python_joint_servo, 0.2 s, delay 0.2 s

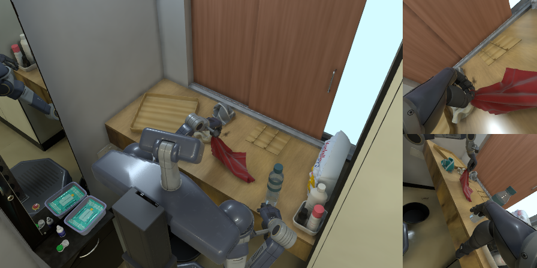R joints -50 -25 93 136 77 -100 -41, 293 -231 932, 15 15 -98, 71 67 21, 96, tips 15 -12 123, 21 105 125, 4 106 125, -13 107 122, -28 104 102. L joints 33 40 -39 92 20 -77 10, 604 221 914, 15 -1 -99, -99 6 -15, 0, tips 16 -44 122, 21 -57 126, 5 -53 124, -13 -50 121, -28 -52 109. Torso joints 550. Base. Camera -453 -498 2235, 55 43 -72, 60 -80 -1
right.servo_j([-0.879, -0.429, 1.619, 2.377, 1.341, -1.744, -0.723])
right.gripper.move(0.096)
right.move_thumb(0.015, -0.012, 0.123)
right.move_index(0.021, 0.105, 0.125)
right.move_middle(0.004, 0.106, 0.125)
right.move_ring(-0.013, 0.107, 0.122)
right.move_little(-0.028, 0.104, 0.102)
left.servo_j([0.569, 0.698, -0.684, 1.606, 0.347, -1.342, 0.181])
left.gripper.move(0.000)
left.move_thumb(0.016, -0.044, 0.122)
left.move_index(0.021, -0.057, 0.126)
left.move_middle(0.005, -0.053, 0.124)
left.move_ring(-0.013, -0.050, 0.121)
left.move_little(-0.028, -0.052, 0.109)
torso.move(0.550)
base.move(0.000, 0.000, 0.000)

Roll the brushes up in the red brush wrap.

right.servo_j([-0.877, -0.430, 1.619, 2.378, 1.342, -1.745, -0.723])
right.move_index(0.021, 0.106, 0.124)
right.move_ring(-0.013, 0.106, 0.122)
right.move_little(-0.028, 0.105, 0.102)
left.servo_j([0.521, 0.787, -0.661, 1.444, 0.376, -1.341, 0.183])
left.move_thumb(0.018, -0.058, 0.116)
left.move_index(0.020, -0.044, 0.121)
left.move_middle(0.004, -0.051, 0.123)
left.move_little(-0.028, -0.053, 0.109)
